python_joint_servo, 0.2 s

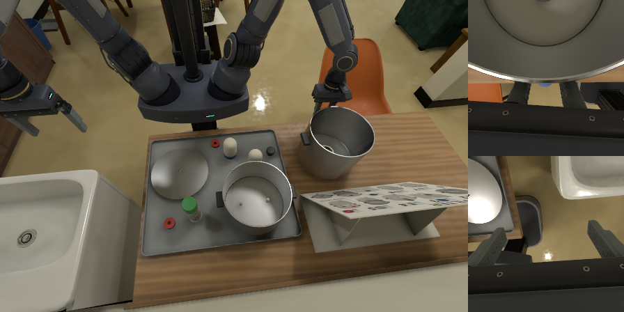R joints -37 7 -45 93 -15 80 -5, 399 -319 294, 0 0 -100, 0 -100 0, 110. L joints 12 10 -48 115 7 38 111, 264 491 101, 14 -2 -99, -8 -100 0, 36. Torso joints 518. Base. Camera 784 89 735, -50 6 -86, 11 99 1
right.servo_j([-0.649, 0.121, -0.780, 1.625, -0.267, 1.392, -0.082])
right.gripper.move(0.110)
left.servo_j([0.202, 0.169, -0.842, 2.015, 0.118, 0.658, 1.939])
left.gripper.move(0.036)
torso.move(0.518)
base.move(0.000, 0.000, 0.000)

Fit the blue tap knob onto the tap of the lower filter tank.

left.servo_j([0.184, 0.155, -0.849, 2.009, 0.095, 0.675, 1.965])
base.move(0.000, 0.000, -0.001)
